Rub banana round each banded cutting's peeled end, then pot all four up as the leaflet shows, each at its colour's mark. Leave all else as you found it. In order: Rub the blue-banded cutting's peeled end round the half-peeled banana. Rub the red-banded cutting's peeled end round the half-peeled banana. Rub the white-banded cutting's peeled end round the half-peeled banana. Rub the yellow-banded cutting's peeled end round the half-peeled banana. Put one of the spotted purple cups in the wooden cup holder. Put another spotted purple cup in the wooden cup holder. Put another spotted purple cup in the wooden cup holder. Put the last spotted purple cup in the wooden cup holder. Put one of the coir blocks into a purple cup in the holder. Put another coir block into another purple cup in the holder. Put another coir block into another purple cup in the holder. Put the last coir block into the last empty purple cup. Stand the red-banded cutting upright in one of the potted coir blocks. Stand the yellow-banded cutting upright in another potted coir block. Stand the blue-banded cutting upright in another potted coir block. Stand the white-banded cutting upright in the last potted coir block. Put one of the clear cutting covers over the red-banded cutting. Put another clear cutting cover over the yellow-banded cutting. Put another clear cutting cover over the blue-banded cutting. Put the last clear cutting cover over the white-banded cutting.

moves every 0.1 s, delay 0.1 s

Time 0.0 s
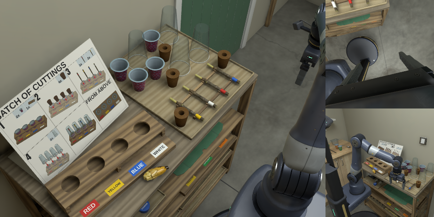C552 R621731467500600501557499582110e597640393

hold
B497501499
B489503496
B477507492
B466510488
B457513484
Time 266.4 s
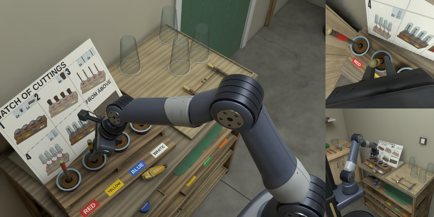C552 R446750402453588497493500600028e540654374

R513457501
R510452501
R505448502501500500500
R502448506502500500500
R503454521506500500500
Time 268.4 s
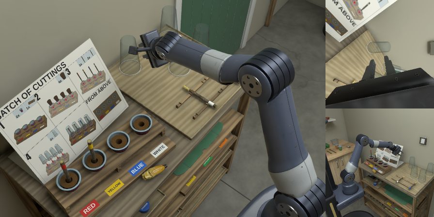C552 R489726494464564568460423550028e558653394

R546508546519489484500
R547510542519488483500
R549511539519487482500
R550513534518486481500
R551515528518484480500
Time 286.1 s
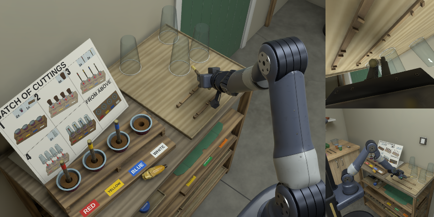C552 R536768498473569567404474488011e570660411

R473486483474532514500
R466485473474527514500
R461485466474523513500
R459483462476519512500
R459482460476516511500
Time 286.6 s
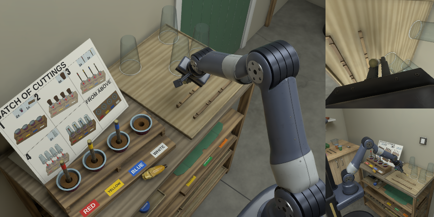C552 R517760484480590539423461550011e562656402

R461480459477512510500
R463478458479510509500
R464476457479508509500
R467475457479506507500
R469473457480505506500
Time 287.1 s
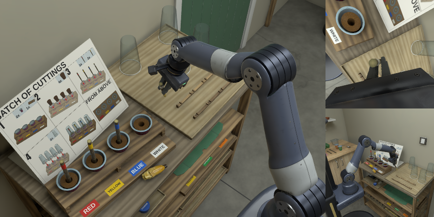C552 R497748461469595506440476576011e559654396

R471473457481503506500
R473472457481502505500
R477474460483501504500
R484487469487500503500
R491501480491499502500
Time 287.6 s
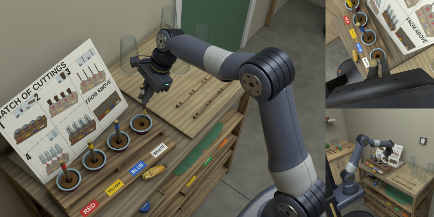C552 R483735439462590478444497583011e557652392

R497505491
hold
hold
R501500500
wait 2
R502500500
hold
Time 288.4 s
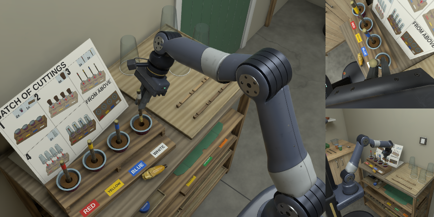C552 R482736437461588474444499583011e556653393

hold
hold
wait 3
R501504499
R501509499499501501500
R501511499
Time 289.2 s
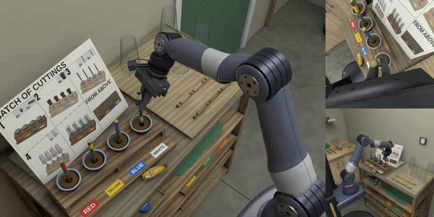C552 R482739437461588474444500583011e556654393

R501511500
R501514499
R501517499
R501518500
R501518500
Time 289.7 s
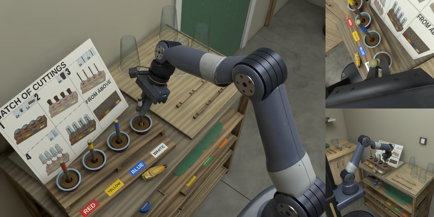C552 R482747437460588474444500583011e554656395

R501514500
R501509499500500500517
hold
R501501500
hold
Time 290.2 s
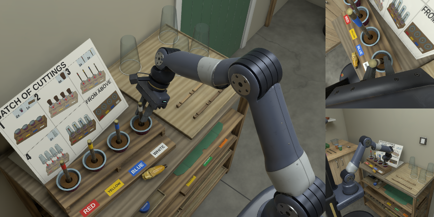C552 R482752437460588473444500583028e552657397

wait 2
R501499499
R502497500
R505485503
R510473509500502499540
R520468520500506498540
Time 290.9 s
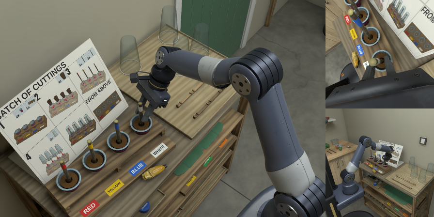C552 R483748438460588474445500583028e555656396

R528470531501511496540
R535481540501517494540
R538492546501521493535
R540499549501522493500
R540500550501523492500
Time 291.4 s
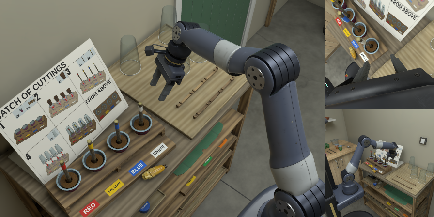C552 R500738458463592486470503595071e563654399

R539501549501523492500
R539501549502522492500
R540500549502522492500
R538500545502521493500
R531500537502517494500
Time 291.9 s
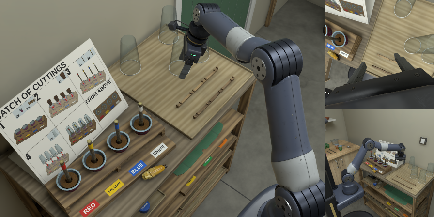C552 R522738485474597501513502599084e568660410

R522500526501512495500
R512500513501507497500
hold
hold
hold
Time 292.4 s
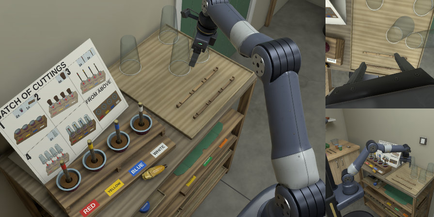C552 R530738495480598506528500596084e569663413

hold
hold
R500499499
R500498499
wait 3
B504498500
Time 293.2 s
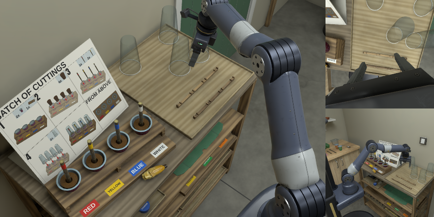C552 R529738494480598506528500596084e569663413

B515493500
B529486500
B540481500
B544479501
B542480501
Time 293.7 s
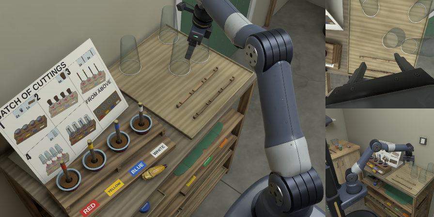C552 R525738509480598506528500596084e563663429

B535483500
B522490500
hold
hold
hold
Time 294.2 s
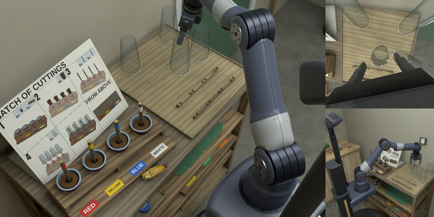C552 R520738522480598506528500596084e559662440

hold
hold
hold
hold
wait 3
R499509500
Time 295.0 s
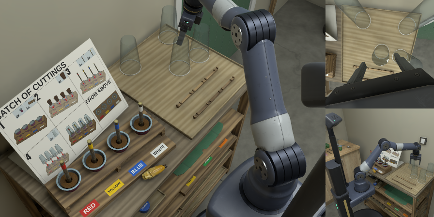C552 R520738522480598506528500596084e559663440

R498518502
R498522502
R499520501
R499516499
R499511499
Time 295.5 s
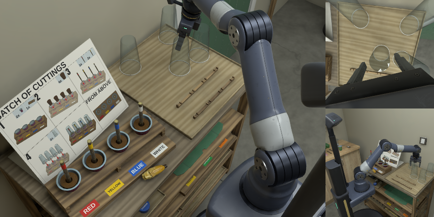C552 R519748523480598506528500596084e558666443

R500507500
R500506500
hold
R501500498500499500500
R501499499500499500475
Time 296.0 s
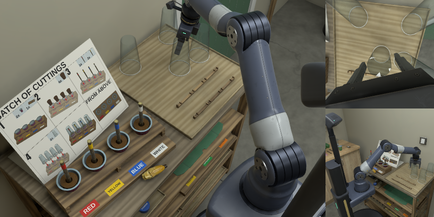C552 R518751523480598506528500596084e557667444

hold
hold
hold
hold
hold
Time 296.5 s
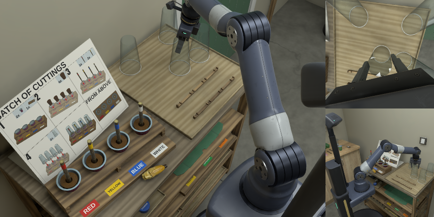C552 R518751523480598506527500596063e557667444

hold
hold
hold
R499484496
R496469491500498500500
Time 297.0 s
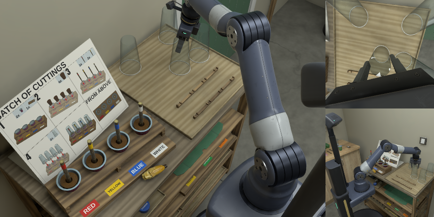C552 R518749522480598506527500596060e558666443

R489460479500495500500
R482458466500492500500
R479458459500490500500
R478458457500490501500
R477459458500490501500
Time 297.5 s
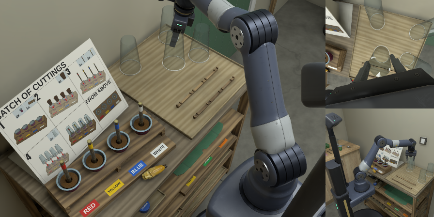C552 R509727505479598503513499599060e557654428

R477460458500490500500
R474461459499490500500
R471464460499490500500
R469466458500489500500
R469469456500489500500
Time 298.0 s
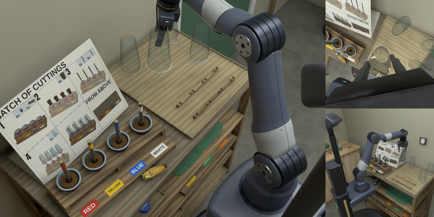C552 R494707483479598500494499600060e555647414

R469472453499489500500
R469476452499489500500
R470481450500489500500
R470484448500489501500
R470487446499489501500
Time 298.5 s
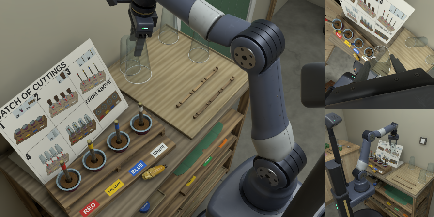C552 R476695456480598495473499596060e552644404

R471491447499490500500
R470495447500490500500
R468498447500489500500
R467499449499489500500
R466499450499490501500
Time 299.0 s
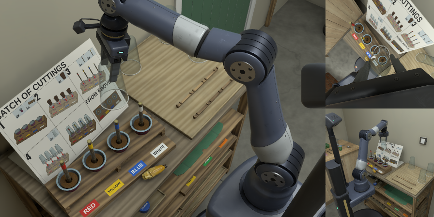C552 R459692427482598491454500589060e545645396

R465500450499490501500
R465499450500490500500
R464500450500490500500
R464500449499490501500
R465500450499490501500
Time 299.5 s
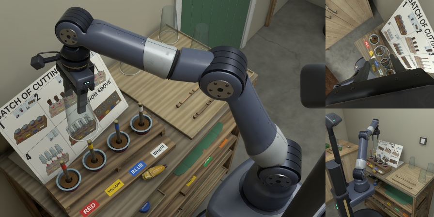C552 R439693399484598488439500579060e529653390

R468501454500490500500
R478509468500493500500
R489516482
R498511494499499501500
hold
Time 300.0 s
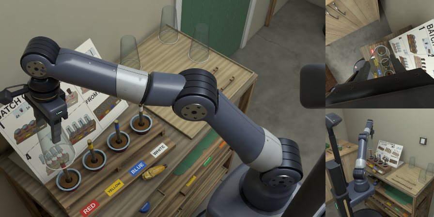C552 R428698384485598486431500572060e518661385

R501499501
hold
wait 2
R502499501
R502499502
hold
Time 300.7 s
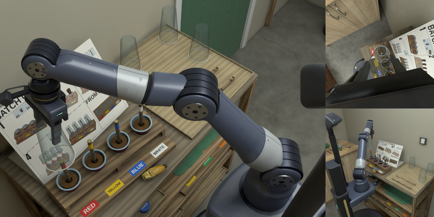C552 R428697384485598486431500572060e519661385

R502499500
hold
hold
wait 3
R502509500
R501520500
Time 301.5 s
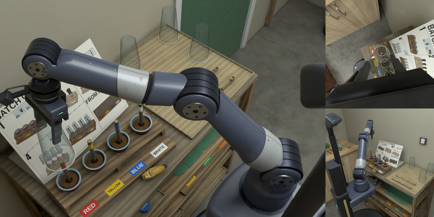C552 R428698384485598486431500572060e519660385

R501530500
R502537500
R502542500
R502544500
R502537500
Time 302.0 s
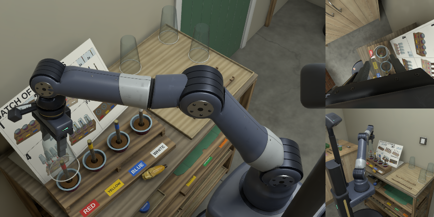C552 R428718384485598486430500572060e521659385

R502528500
R502521500
R501517500
R501514500
R501515500
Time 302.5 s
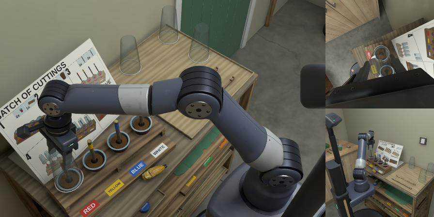C552 R428731384485598486431500572060e520660385

R502514500
R502511501500500500526
R502507500
R501502500
hold
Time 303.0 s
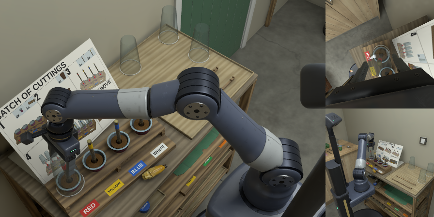C552 R428737384485598486430500572081e519660385

hold
hold
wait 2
R501485502
R502472507500502500497
R508470523500507501500
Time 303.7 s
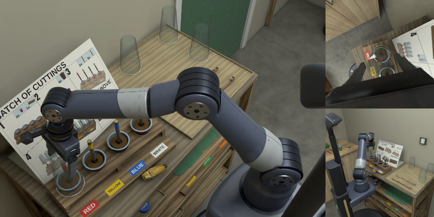C552 R428733385485598486431500572087e520659386

R513478539500511502500
R516489550500514503500
R517498555500516503500
R518503556500516502500
R518503557500516503500
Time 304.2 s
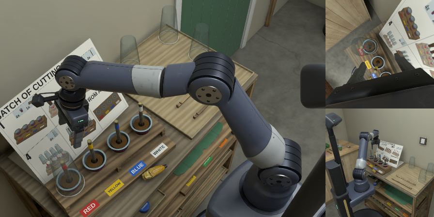C552 R435726409478597490450497587085e529654394

R518503556500516503500
R518503557500517502500
R518504558500517502500
R518504557500517503500
R518503557501516503500
